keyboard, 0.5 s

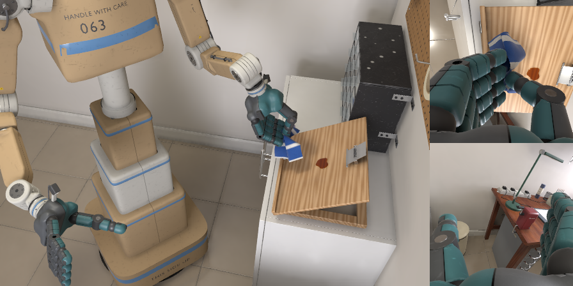R -329 947 559, 82 9 -57, -53 -29 -80, 156, tips 0 -96 181, 43 93 184, 14 93 184, -14 93 184, -43 93 184. L 204 946 984, 46 89 -7, 87 -46 -19, 0, tips 0 20 178, 43 -2 183, 14 -2 183, -14 -2 183, -43 -2 183. Camera 1920, -1 71 70, 100 1 0

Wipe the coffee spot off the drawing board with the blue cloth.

R> a1 L> d19 f66 s49 k1 e1 l1
